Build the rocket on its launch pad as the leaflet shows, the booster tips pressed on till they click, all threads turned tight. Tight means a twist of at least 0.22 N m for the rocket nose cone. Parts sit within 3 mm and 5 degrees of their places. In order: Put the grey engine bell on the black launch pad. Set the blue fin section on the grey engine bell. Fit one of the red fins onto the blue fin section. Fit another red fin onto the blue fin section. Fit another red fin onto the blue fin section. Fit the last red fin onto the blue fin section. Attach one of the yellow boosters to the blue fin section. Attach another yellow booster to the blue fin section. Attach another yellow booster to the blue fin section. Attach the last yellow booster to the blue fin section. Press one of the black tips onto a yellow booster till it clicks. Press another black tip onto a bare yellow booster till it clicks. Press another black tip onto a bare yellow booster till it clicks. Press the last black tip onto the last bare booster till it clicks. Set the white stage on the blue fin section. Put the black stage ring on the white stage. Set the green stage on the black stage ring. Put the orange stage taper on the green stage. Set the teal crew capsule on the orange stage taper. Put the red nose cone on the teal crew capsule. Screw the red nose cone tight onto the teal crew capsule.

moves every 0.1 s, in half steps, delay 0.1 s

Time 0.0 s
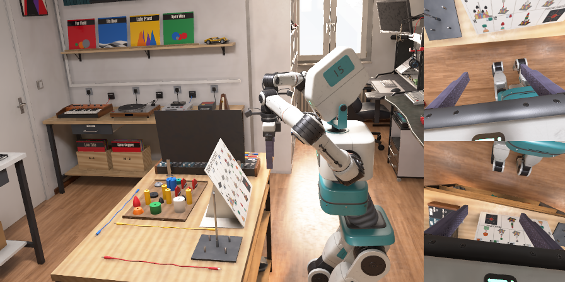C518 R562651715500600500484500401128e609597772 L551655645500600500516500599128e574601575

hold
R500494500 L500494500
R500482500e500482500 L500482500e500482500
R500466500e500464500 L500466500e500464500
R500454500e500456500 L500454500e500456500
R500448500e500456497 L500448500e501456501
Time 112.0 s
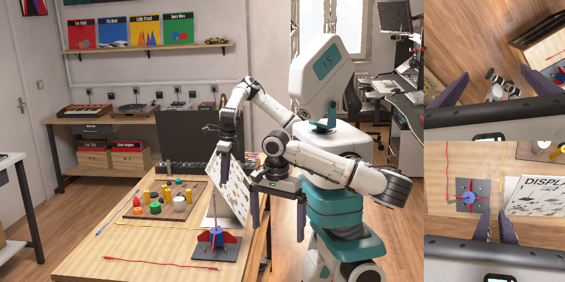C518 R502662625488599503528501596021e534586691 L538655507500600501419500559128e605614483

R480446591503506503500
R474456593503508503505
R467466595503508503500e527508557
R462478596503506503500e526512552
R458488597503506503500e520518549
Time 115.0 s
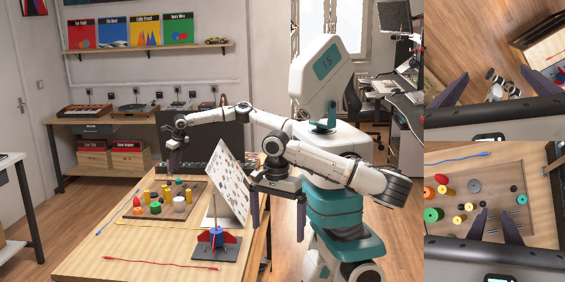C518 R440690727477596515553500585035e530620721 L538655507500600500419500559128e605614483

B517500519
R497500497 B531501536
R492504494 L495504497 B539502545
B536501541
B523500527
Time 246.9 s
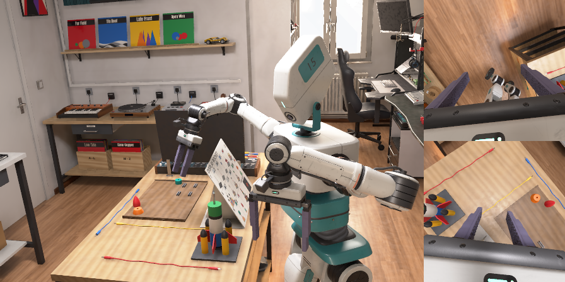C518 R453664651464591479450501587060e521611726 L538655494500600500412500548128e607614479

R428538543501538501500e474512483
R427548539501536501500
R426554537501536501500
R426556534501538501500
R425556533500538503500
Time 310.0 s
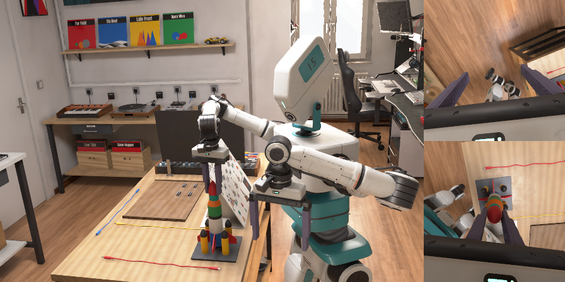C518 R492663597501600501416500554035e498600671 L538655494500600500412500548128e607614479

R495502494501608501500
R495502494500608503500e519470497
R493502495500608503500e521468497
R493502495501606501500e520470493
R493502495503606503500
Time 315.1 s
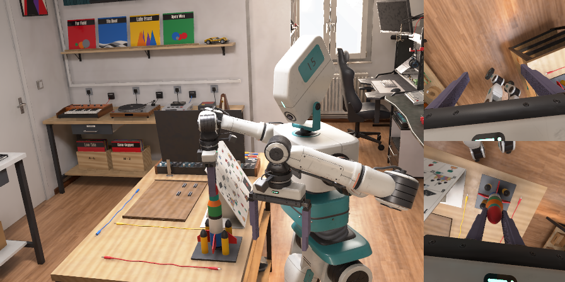C518 R492664597500600500493501400034e493611670 L538655494500600500412500548128e607613479

hold
R500500494500500500504
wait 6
R500500494500542500500
R500500494500584500500
R500500494500600500500
R500500494500600500500
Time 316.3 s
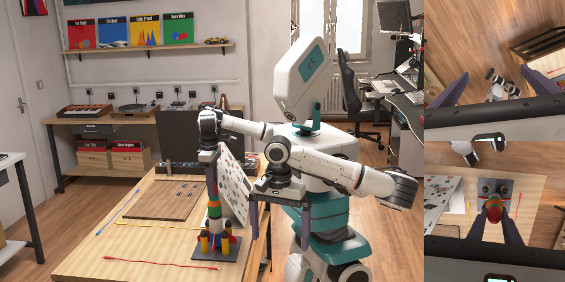C518 R492664597501600501464501407034e493610670 L538655494500600500412500548128e607613479

R500500494500600500500e510476499
R500502494500600500500
R499502493501600501500
R499502493501600501500
R499502493500602500500
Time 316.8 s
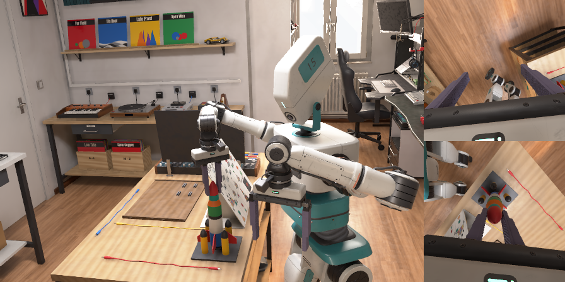C518 R492663597501600501404501474034e496605671 L538655494500600500412500548128e607614479

R497502494500602500500e513474499
R497502494500600500500
R497502494500600500500
R496502493500600503500
R495502494500602503500
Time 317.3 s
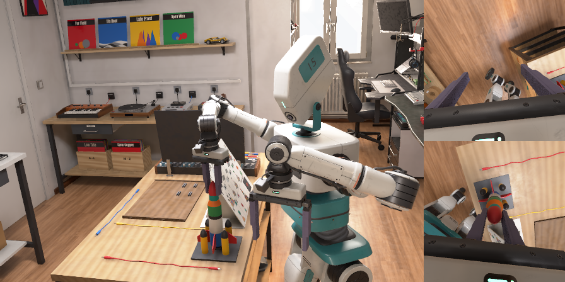C518 R492664597501600501422500562034e499599671 L538655494500600500412500548128e607614479

R495502494501602501500
R495502494501600501500e519472494
R493502495501600501500
R493502495501600501500
R495502497503602503500
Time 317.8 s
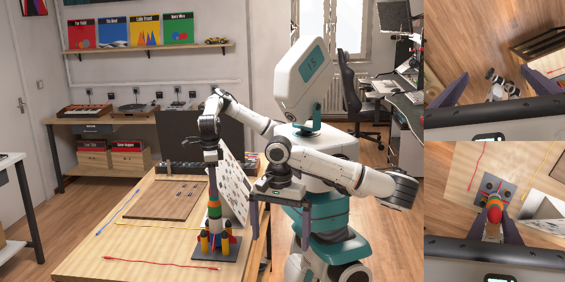C518 R492664597502600500504500600034e503593671 L538655494500600500412500548128e607614479

R495502497503598503500
R495500497501582501500
R495500497503564500500
R495500497503556500500
R495500497501554501500e516480488
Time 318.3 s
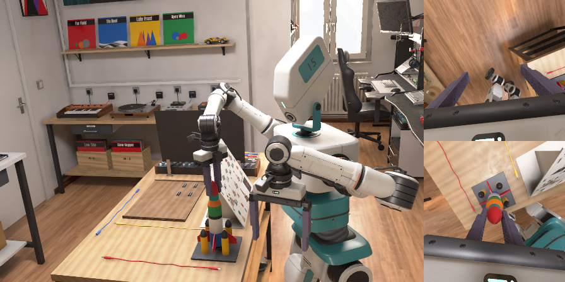C518 R492664597501600500574499567034e507587670 L538655494500600500412500548128e607614479

R495500497501554501500
R495500497501556501500
R495500497501556501500
R495500497501554501500
R496500496500536500500
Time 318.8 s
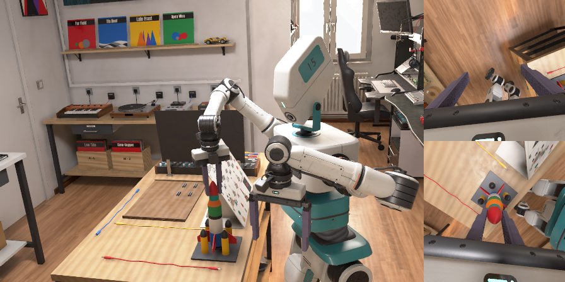C518 R492664597501600500597499525034e511583668 L538655494500600500412500548128e607614479

hold
R497500497500506500500
hold
R497500497500504500517
hold
hold
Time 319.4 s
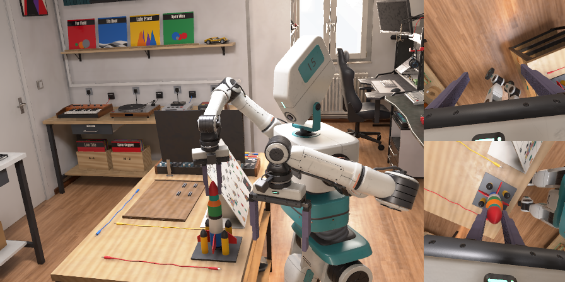C518 R492664597501600501599499511034e512582667 L538655494500600500412500548128e607614479

hold
R500496500
R500478500
R501458501
R508446509500498500500
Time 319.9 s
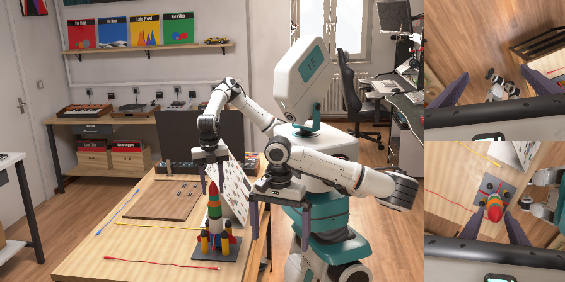C518 R492662596501600501600499509051e512581667 L538655494500600500412500548128e607614479

R520444519500494500500
R540462539500486500500
R559486557500482500500
R567498566500480500500
R567500566501478499500
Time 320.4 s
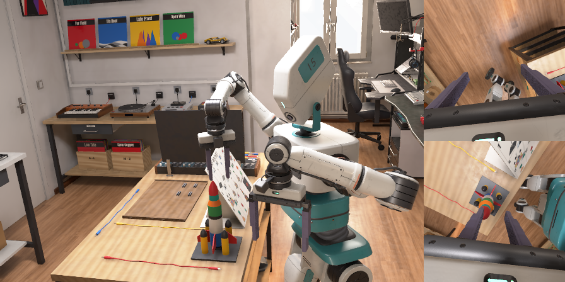C518 R500651604500600500598500518051e517577677 L538655494500600501412500548128e607614479

R565502563501478499500
R559500557501482499500
R549500545501486499500e522502545
R534500532501488499500e517502531
R518500517e506502516
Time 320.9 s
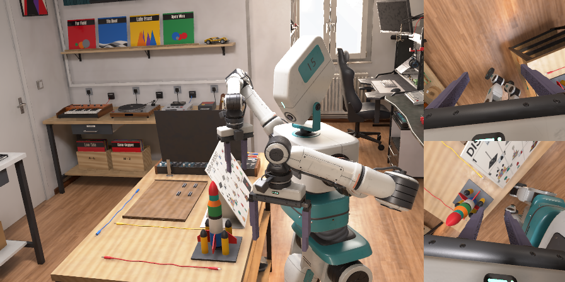C518 R516651620500600500593500535051e524577694 L538655494500600501412500548128e607614479

Re500500503
hold
R500502500
hold
hold
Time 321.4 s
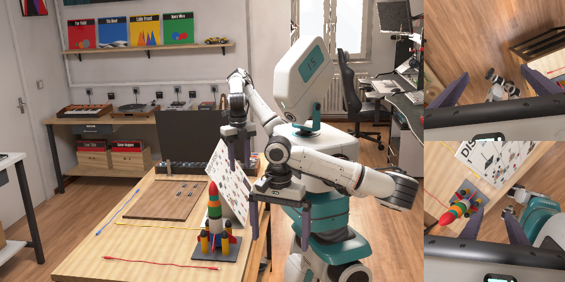C518 R519651622500600501592500538051e525577696 L538655494500600500412500548128e607614479

hold
hold
hold
hold
hold
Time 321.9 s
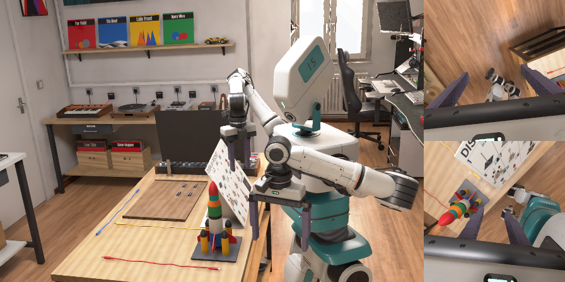C518 R519651622500600501593500538051e525577696 L538655494500600500412500548128e607614479

hold
hold
hold
hold
hold
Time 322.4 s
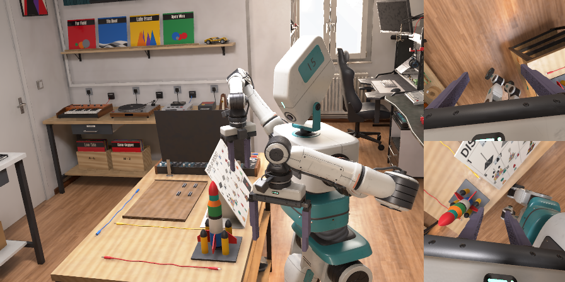C518 R519651622500600501593500538051e525577696 L538655494500600500412500548128e607614479

done
